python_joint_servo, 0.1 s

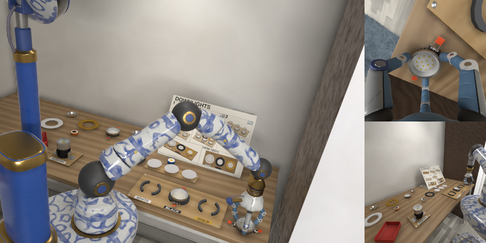R joints 19 50 -27 82 25 54 -79, 501 -322 22, 0 0 -100, 89 45 0, 68, tips 0 -42 147, 36 21 147, -37 22 147. Torso joints 488. Base. Camera -436 -691 899, 70 55 -45, 66 -74 13
arm.servo_j([0.339, 0.871, -0.463, 1.428, 0.437, 0.944, -1.382])
arm.gripper.move(0.068)
arm.move_thumb(0.000, -0.042, 0.147)
arm.move_index(0.036, 0.021, 0.147)
arm.move_middle(-0.037, 0.022, 0.147)
torso.move(0.488)
base.move(0.000, 0.000, 0.000)

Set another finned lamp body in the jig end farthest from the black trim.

arm.gripper.move(0.051)
arm.move_thumb(0.000, -0.027, 0.143)
arm.move_index(0.016, 0.010, 0.141)
arm.move_middle(-0.017, 0.009, 0.141)
